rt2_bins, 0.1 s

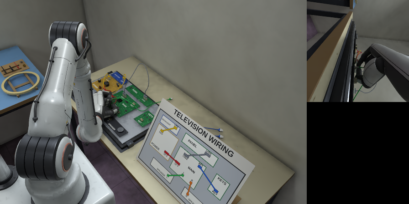R 485 393 50, 89 14 -44, 0 96 29, 0, tips 19 54 153, 26 78 158, 10 64 89, -15 62 79, -31 59 72. Base. Camera 9 -507 967, 47 58 -67, 78 -63 0

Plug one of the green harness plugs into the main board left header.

0 128 129 129 127 128 128 255 127 123 130 127 134 130 128 127 133 128 127 130 128 128 130 128 128 128
